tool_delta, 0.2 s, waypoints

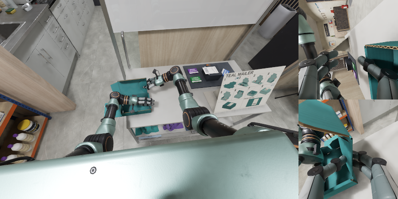R -32 627 469, -86 52 -3, 16 33 93, 5, tips 0 -11 142, 12 10 145, -12 13 145. L 11 649 339, 98 19 -5, -18 96 20, 43, tips 0 30 145, 12 -30 147, -12 -30 147. Base. Head -7 60. Camera 755, 0 87 50, 100 0 0

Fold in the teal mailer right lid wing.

R496496492500503491498t500501499i500501500m500500499 L505512500499501498530t500530500i500500500m500500500 B500500500
